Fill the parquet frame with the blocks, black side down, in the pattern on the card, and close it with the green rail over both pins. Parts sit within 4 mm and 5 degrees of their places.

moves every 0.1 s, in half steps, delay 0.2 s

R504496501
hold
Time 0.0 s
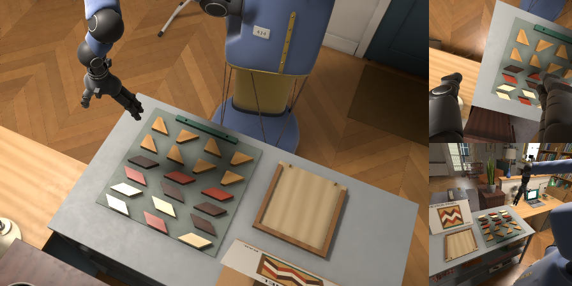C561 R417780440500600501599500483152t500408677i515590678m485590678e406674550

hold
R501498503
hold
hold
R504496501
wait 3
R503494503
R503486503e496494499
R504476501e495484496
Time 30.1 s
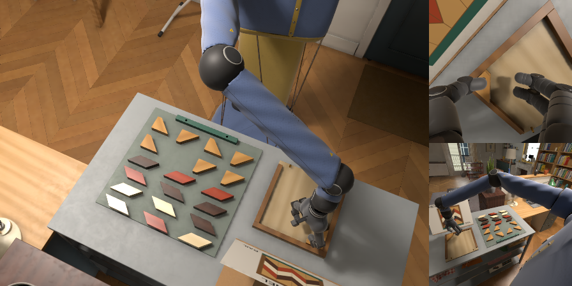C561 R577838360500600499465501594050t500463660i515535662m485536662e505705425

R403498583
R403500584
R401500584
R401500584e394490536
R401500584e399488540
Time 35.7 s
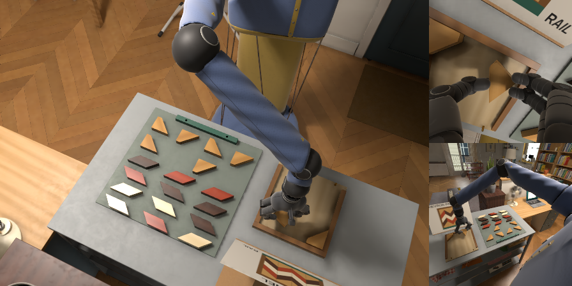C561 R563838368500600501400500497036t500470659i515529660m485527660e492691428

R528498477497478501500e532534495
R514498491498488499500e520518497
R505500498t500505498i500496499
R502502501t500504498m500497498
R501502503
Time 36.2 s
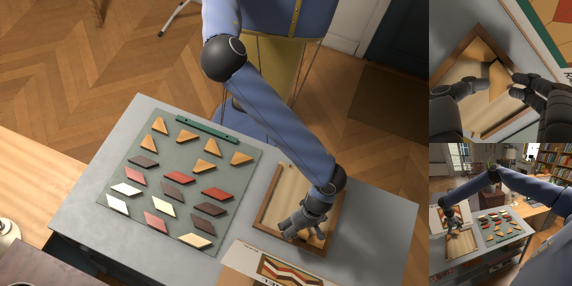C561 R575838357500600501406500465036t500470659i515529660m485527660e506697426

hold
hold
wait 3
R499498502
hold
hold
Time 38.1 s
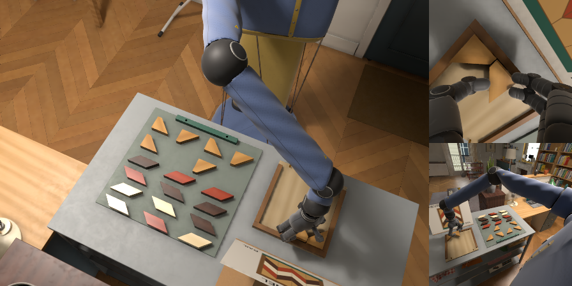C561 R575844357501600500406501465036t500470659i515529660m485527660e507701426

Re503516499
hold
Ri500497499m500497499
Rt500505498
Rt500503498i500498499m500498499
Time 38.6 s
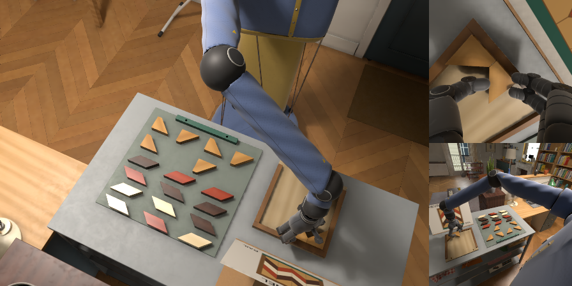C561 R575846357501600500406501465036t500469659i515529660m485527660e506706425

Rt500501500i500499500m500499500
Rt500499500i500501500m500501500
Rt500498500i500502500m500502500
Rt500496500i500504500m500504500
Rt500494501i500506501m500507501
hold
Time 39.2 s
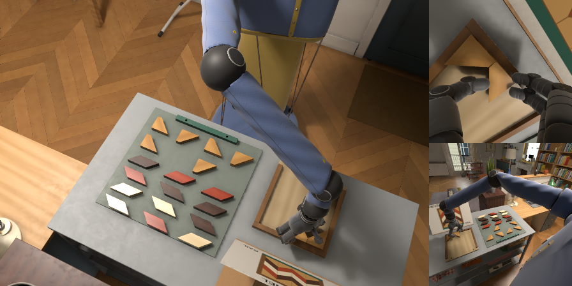C561 R574846357501600500406501465038t500468659i515530661m485528660e506706425

Rm500505501
R501494503i500501500
R498478506500502500500
R489460511500508500500
R465458523500522500500
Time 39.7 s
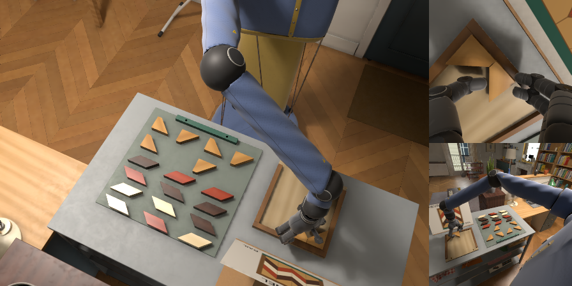C561 R574846357500600500406500465050t500463660i515535661m485535661e506706425

R440466539500538500500
R417480553500552500500
R402494563502564501500
R397500567503568499500
R396500569503568499500
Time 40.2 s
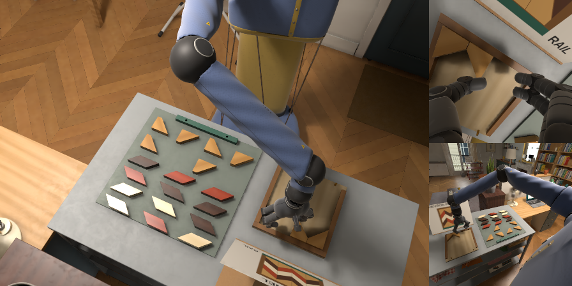C561 R559837366500600499400500499050t500463660i515535661m485535661e487700427

R396498569500568500500
R396500569502570501500
R398500570503570499500
R396500569502568501500e391516554
R396498569502568501500e395510560
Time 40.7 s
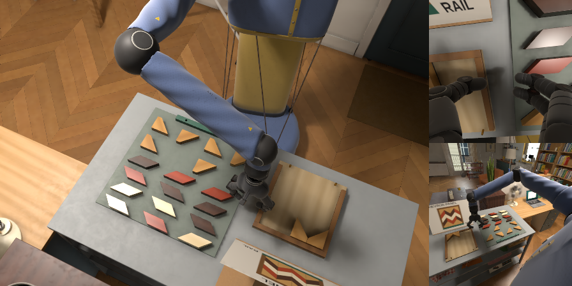C561 R530838385501600499421501561050t500463660i515535661m485535661e450704437

R398498568502568501500e400514564
R397498567502568501500e402516569
R397498567503568499500e404512576
R397500567503568499500
R397498567502568501500
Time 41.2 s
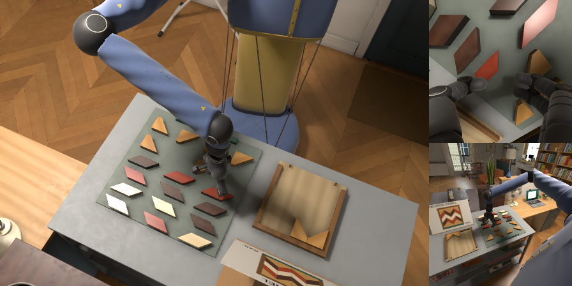C561 R500838404500600499476501597050t500463660i515535661m485535661e420708455

R397496567502568501500
R398498568502568501500e422510594
R398500568502568501500e425504599
R397498567502568501500
R397498567502568501500
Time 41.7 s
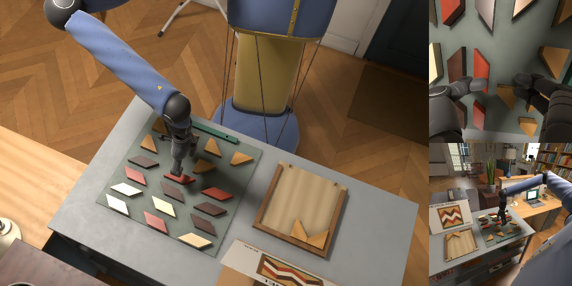C561 R471838423500600499541501591050t500463660i515535661m485535661e395711481

R398500568500566500500
R405502562500562500500
R416508555502556501500e460506592
R441510541502540501500e476502561
R465508523501524503500
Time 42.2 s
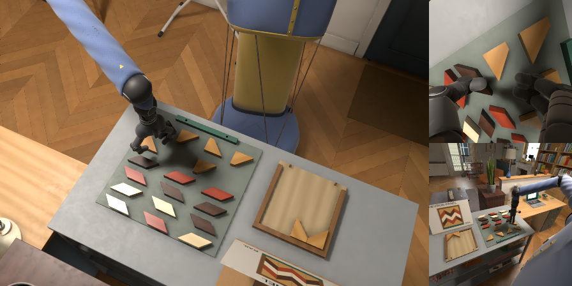C561 R442839440500600499587500549050t500463660i515535661m485535661e377713512

R486504509499512502500
R499502504
hold
hold
hold
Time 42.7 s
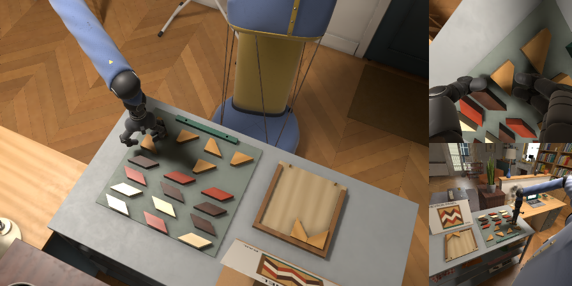C561 R435841445500600500594500534050t500463660i515535661m485535661e373714522

hold
hold
R504496500
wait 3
R503510503
R506522502
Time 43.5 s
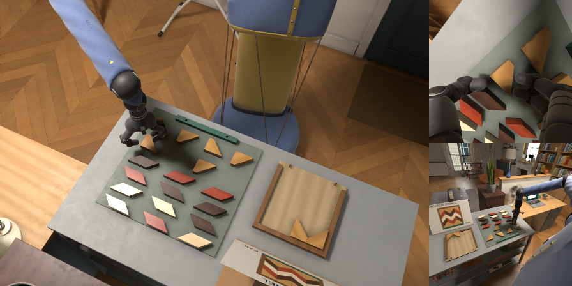C561 R435841445500600500594500534050t500463660i515535661m485535661e373714522

R506524502500498500500
R504522501
R504512501
hold
hold
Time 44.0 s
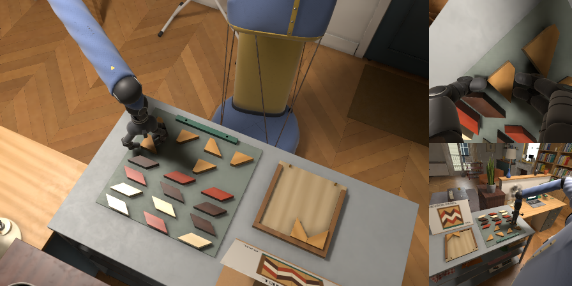C561 R436847445500600500594500535050t500463660i515535661m485535661e374716520

R501498503
hold
hold
Rt500506499i500495499m500495499
hold
hold
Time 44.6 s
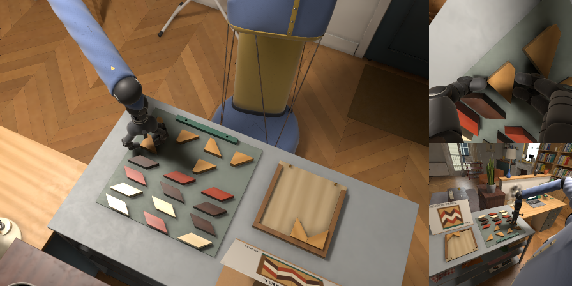C561 R436847445500600500594500535050t500463660i515535661m485535661e374717520

Rt500500499i500500499m500501499
Rt500502498i500499499m500500499
hold
R504486501t500503499m500498500
R504468501
R510456497500498500500t500504499i500497499m500496499
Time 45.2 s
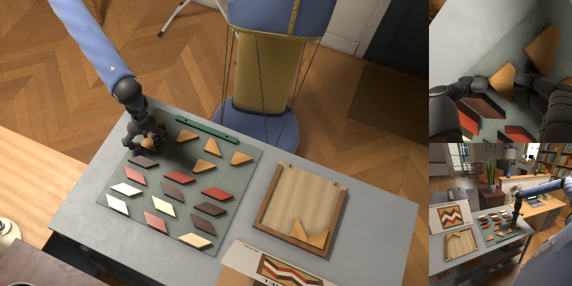C561 R436847445500600500594500535045t500466658i515533660m485533660e374717520

R519454490500494500500t500505499i500496499m500495499
R537466478502488501500i500495499e512484464
R556484466502482501500t500506498m500494498e525488435
R576494453499474502500t500507498e535496417
R590498445499468502500i500495499m500494498e544498403
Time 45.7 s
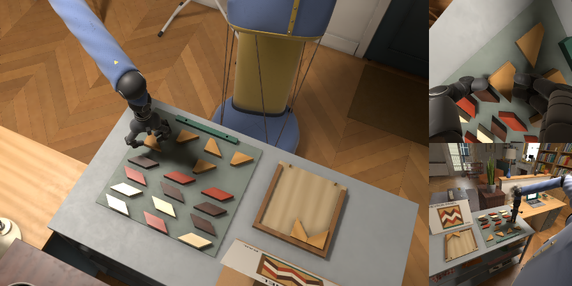C561 R442838441500600500591500542044t500466659i515533660m485533660e375713517

R599496440500466500500
R606494438500466500500
R606496438500464500500e565504399
R606496436500464500500e569498400
R605496434498464499500e575496407
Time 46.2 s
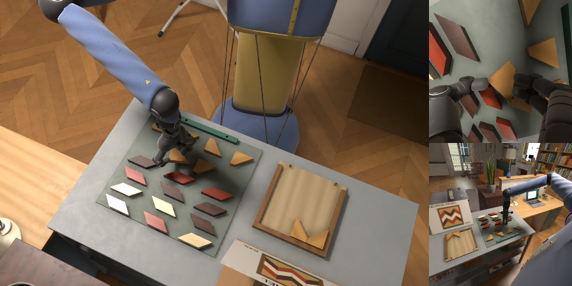C561 R467838425499600500574500567044t500466659i515533661m485533660e388712490

R607496434498464499500
R606496438500464500500
R605494436498464499500
R605496436498464499500e592500424
R604498437497466501500e597496428
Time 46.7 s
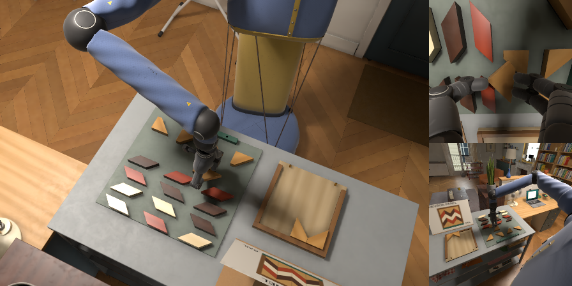C561 R496838406500600501546500589044t500466659i515533661m485533660e411711462

R606498436497466501500e597498433
R606500438500464500500e601508439
R605490434498464499500e601498445
R606498438498464499500e606500449
R605496434498464499500e609496452
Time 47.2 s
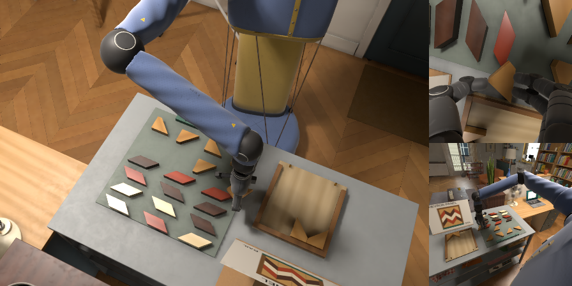C561 R525838387500600501513499599044t500466659i515533661m485533660e439710442

R605496436498464499500
R601496439497466501500
R592498446497470501500
R576496454498474499500
R559498465498480499500
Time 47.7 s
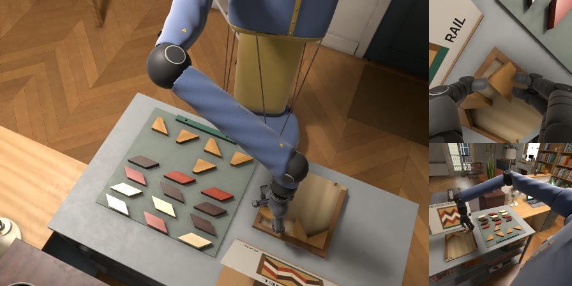C561 R554838369500600501479499598044t500466659i515533661m485533660e471710430

R537498476496488500500
R521496489496494499500
R510498497498496499500
hold
R502502501m500493497
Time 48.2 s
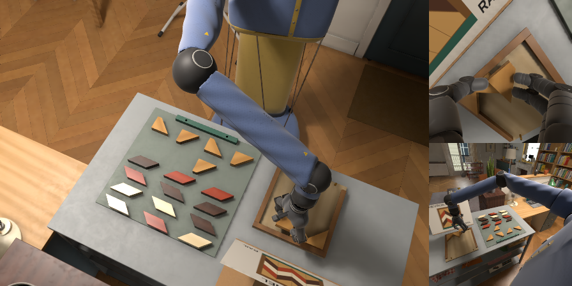C561 R565838362500600500466500594044t500466659i515533661m485533660e488710426

hold
R503500503
hold
hold
hold
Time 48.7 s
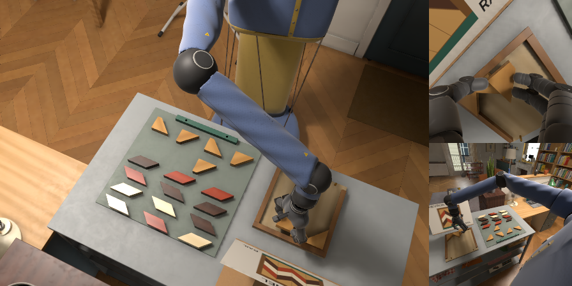C561 R566839362500600500465500594044t500466659i515532661m485532660e488710426

hold
hold
R501498503
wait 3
R502504501
R503512499
R504516500
R505518498
R503518497
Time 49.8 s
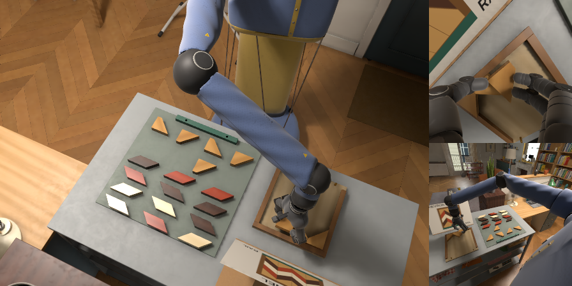C561 R565840361500600500465500594044t500466659i515532661m485532660e489711426

R501516496
R501510498
R501504498
R502500501
hold
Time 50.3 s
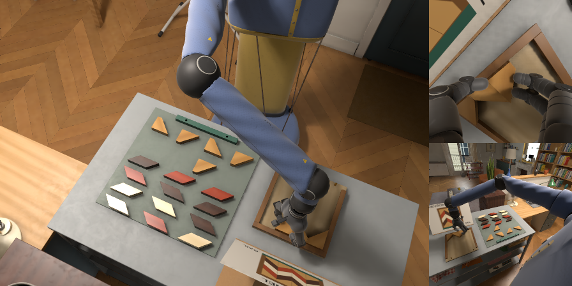C561 R565845360500600500465500594044t500466659i515532661m485532660e490715426

hold
Rt500503499i500498500m500496499
Rt500499500i500499500m500499500
Rt500498500i500502500m500502500
Rt500497500i500503500m500503502
Rt500496501i500504501
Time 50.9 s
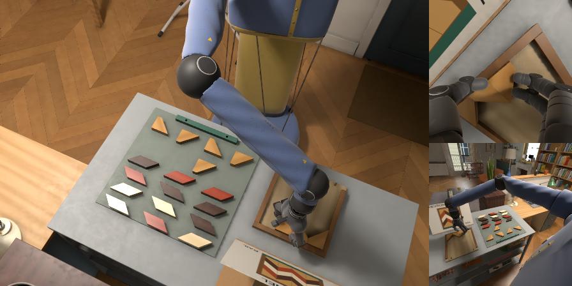C561 R565846360500600500465500594044t500466659i515532661m485533660e491715426

Rt500498501i500502501m500502501
R500486504i500501500
R499468508m500500499
R488460525
R474468550
R458480574t500501499e430478514
